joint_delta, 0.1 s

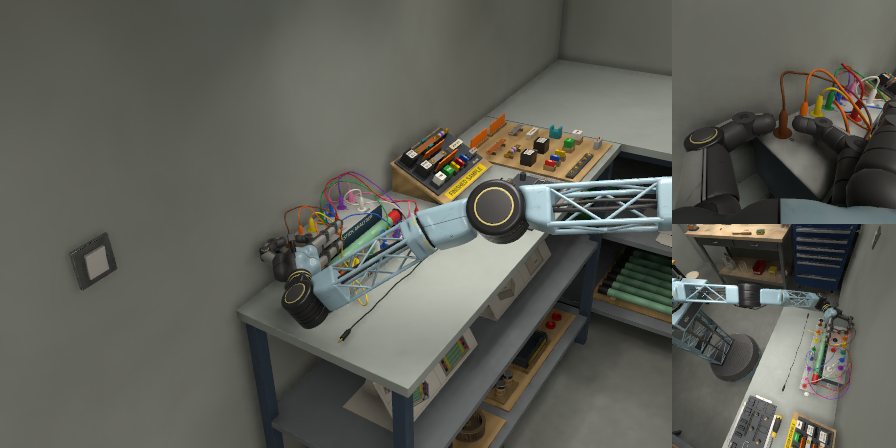R joints -8 95 43 36 36 -85 30, 1081 107 114, 66 -75 0, -75 -66 1, 20, tips 0 -23 158, 30 125 157, 0 20 160, -30 125 157. Torso joints 606. Base. Camera 131 1331 1099, 47 -71 -52, -86 -51 -7

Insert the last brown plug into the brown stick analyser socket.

R501498500504499498503499t500501500i500500500m500500500r500499501 B500500500
